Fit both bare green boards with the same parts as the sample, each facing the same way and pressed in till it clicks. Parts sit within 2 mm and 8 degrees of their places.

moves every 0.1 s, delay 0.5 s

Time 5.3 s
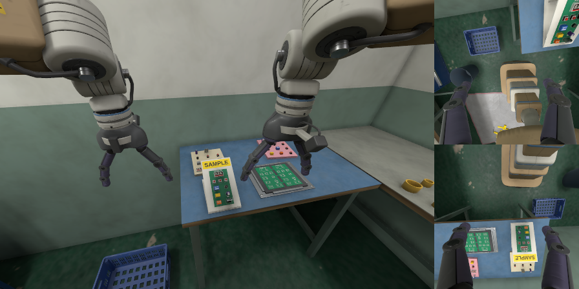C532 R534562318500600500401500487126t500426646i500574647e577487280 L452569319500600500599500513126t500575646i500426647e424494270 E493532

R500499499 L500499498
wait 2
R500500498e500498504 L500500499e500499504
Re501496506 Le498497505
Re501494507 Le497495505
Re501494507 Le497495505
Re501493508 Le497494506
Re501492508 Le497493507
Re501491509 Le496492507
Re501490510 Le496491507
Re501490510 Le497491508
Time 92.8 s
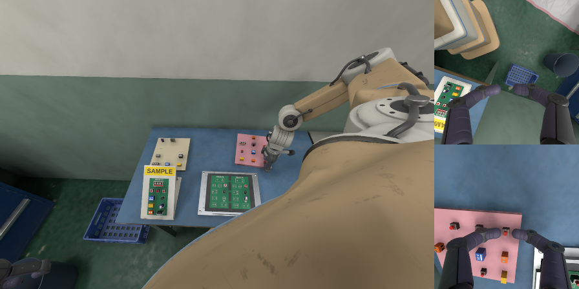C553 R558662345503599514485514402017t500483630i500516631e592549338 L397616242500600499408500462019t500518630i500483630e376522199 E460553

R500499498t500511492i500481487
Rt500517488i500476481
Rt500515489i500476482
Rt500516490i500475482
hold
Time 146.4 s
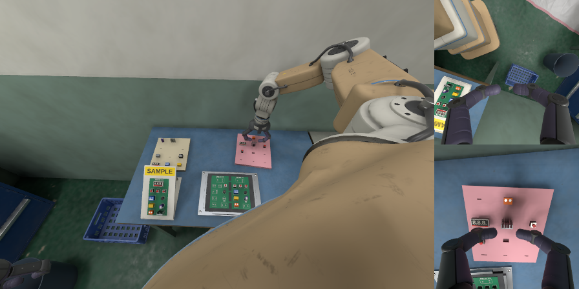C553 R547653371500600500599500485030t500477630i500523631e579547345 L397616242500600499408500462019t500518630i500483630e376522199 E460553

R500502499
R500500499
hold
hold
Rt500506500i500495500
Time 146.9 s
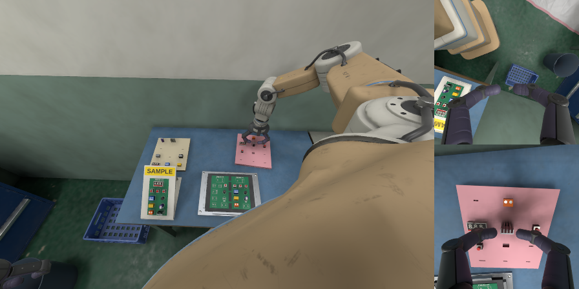C553 R548658371500600500599500485030t500477630i500523631e577549345 L397616242500600499408500462019t500518630i500483630e376522199 E460553

hold
Ri500495500
Rt500503500i500495500
Rt500498500i500499500
Rt500504496i500490494
Rt500511493i500481488
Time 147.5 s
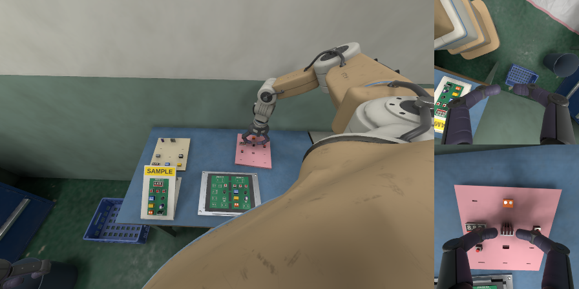C553 R547659371500600500599500485022t500481630i500520631e577549345 L397616242500600499408500462019t500518630i500483630e376522199 E460553

Rt500516490i500476483
Ri500477485
Rt500516491i500476485
hold
Ri500475485
Ri500475484
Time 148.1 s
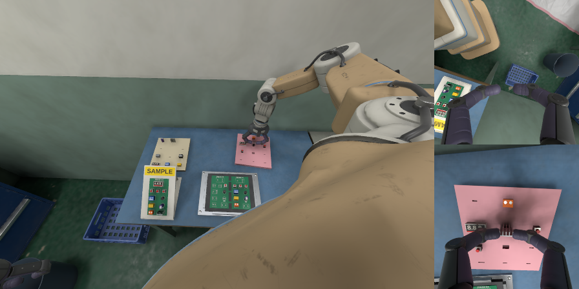C553 R547659371500600500599500485017t500483629i500516629e577549345 L397616242500600499408500462019t500518630i500483630e376522199 E460553

R500497499
R500488499
R500478498
R499476494
R497478487500499500500
R493486472
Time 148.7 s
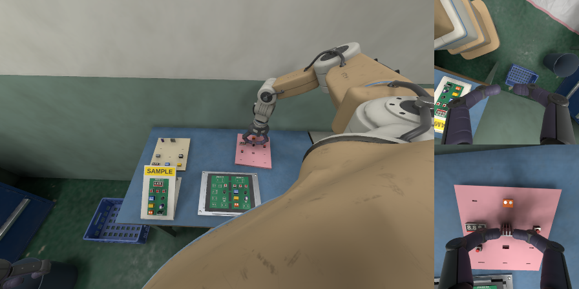C553 R548658371500600500599500485016t500483629i500516630e577549345 L397616242500600499408500462019t500518630i500483630e376522199 E460553

R490494455500498500500
R487498440499497500500
R484499432499497500500
R483499429500497500500
R483499429499497500500e474509509
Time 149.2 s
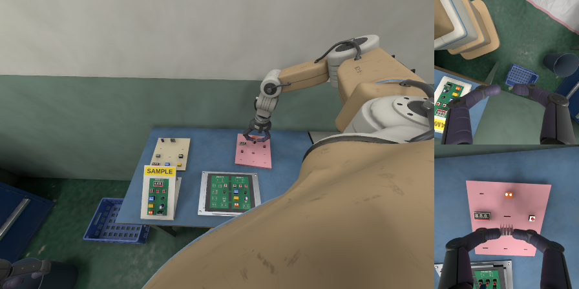C553 R546649365500600500599500486016t500483629i500516630e583544344 L397616242500600499408500462019t500518630i500483630e376522199 E460553

R482499427499497500500
R483499428499497500500
R485499434499498500500
R486500439499498500500
R489506456
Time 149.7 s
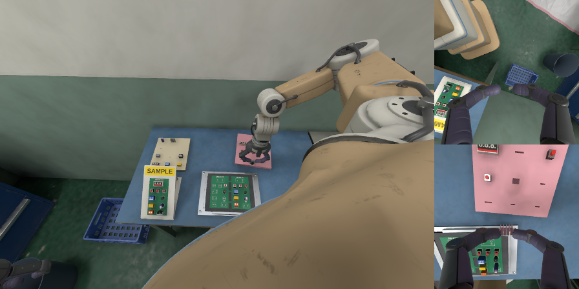C553 R538649331500600501600500492016t500483629i500516630e580548345 L397616242500600499408500462019t500518630i500483630e376522199 E460553

R493513471500499500500e459522490
R498514486
R501512496
R501506500
R501501500
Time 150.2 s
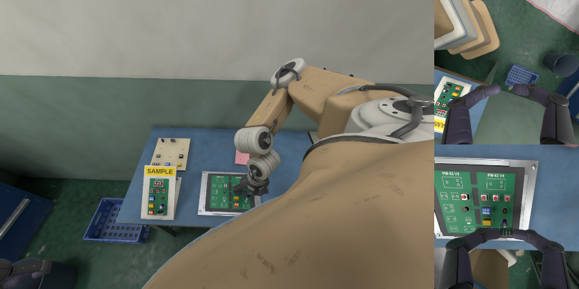C553 R531650299500600500600500496016t500483629i500516630e547562346 L397616242500600499408500462019t500518630i500483630e377522200 E460553

hold
hold
hold
hold
R502499500
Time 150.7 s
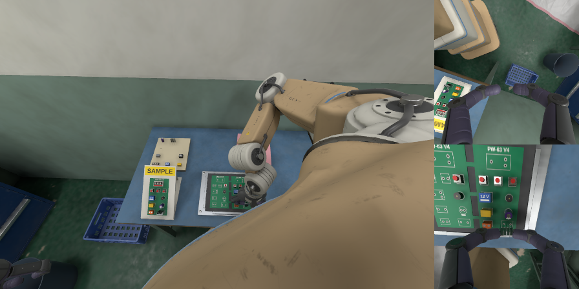C553 R530656295500600500600500497016t500483629i500516630e543567344 L397616242500600500408500461019t500518630i500483630e376522199 E460553

hold
hold
hold
hold
hold
hold
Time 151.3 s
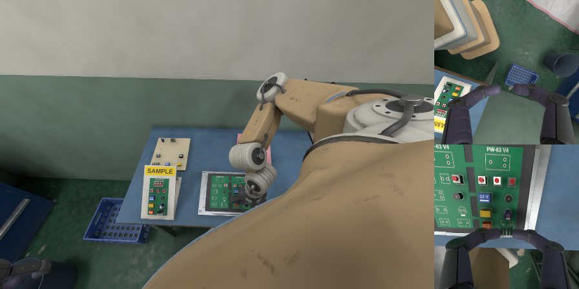C553 R530656296500600500600500497016t500483629i500516630e544567344 L397616242500600500408500462019t500518630i500483630e377522199 E460553

R501501499
R501503499500501500500
R501503499
R501502500
R501503500
R500503499
hold
R501499499
hold
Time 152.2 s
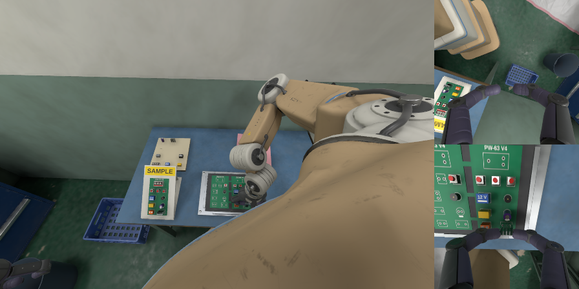C553 R530657295500600500600500496016t500483629i500516630e546568344 L397616242500600500408500462019t500518630i500483630e377522199 E460553

hold
R501502499
R501504499
R501505499
R501507499
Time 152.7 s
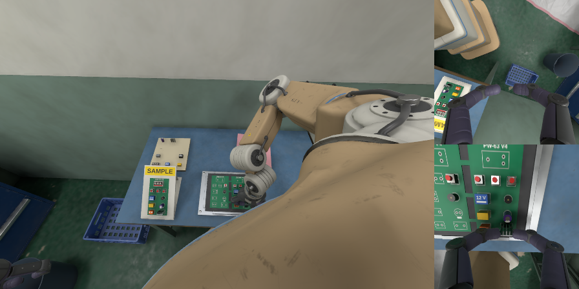C553 R530658296500600500600500496016t500483629i500516630e546568343 L397616242500600500408500462019t500518630i500483630e377522199 E460553

R501506499
hold
R501501499
R501498500
hold
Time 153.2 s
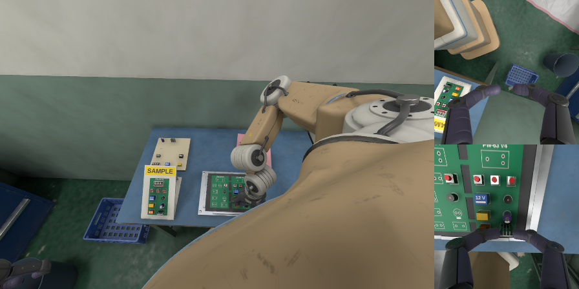C553 R530659296500600500600500496017t500483629i500516629e548569344 L397616242500600500408500462019t500518630i500483630e377522200 E460553

hold
hold
R501498499t500508496i500486493
Rt500500499i500499500
Rt500498500i500502500
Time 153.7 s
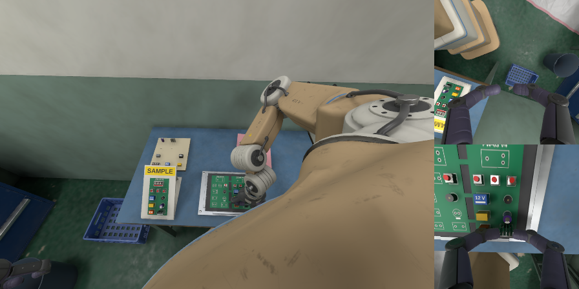C553 R530659296500600500600500496016t500483629i500516629e547569343 L397616242500600500408500462019t500518630i500483630e377522199 E460553

Rt500496500i500504500
R500499499t500496501i500505500
Rt500497500
hold
Rt500499500i500502500
hold
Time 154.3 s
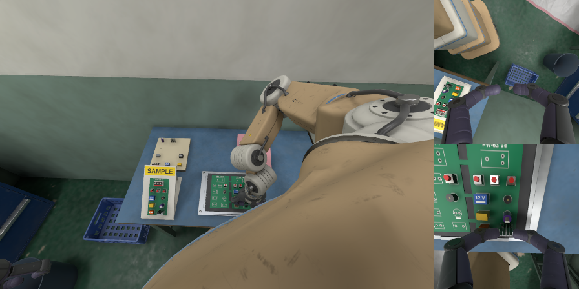C553 R530659296500600500600500496021t500480629i500518630e547569343 L397616242500600500408500462019t500518630i500483630e377522199 E460553

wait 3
R501495499
R501488499
R501485501500502500500
R502485505500506500500
R504489513500515500500
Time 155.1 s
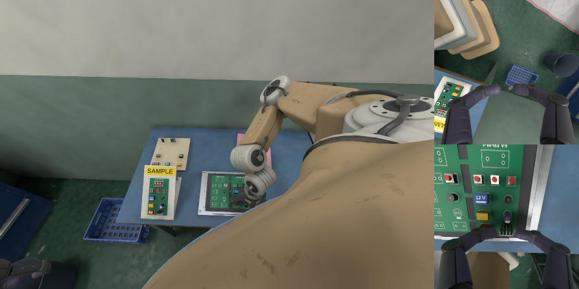C553 R530659296500600500600500496029t500477630i500522630e547569343 L397616242500600500408500462019t500518630i500483630e377522199 E460553

R506494525500527500500
R509498536500539500500
R512499545500548500500
R512499548500552500500e549476498
R512499550501554500500
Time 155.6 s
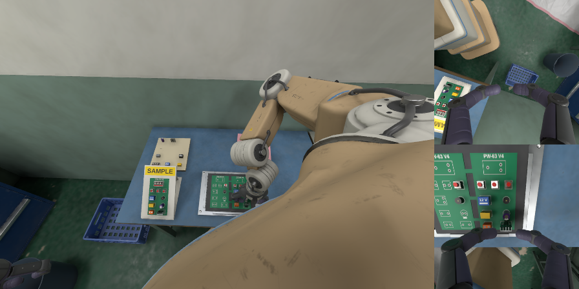C553 R531653299500600500599500485029t500477630i500522630e549563346 L397616242500600500408500462019t500518630i500483630e377522200 E460553

R512499549501554500500
R512498549500554500500
R511498549500553500500
R511499550500554500500
R512499550501554500500
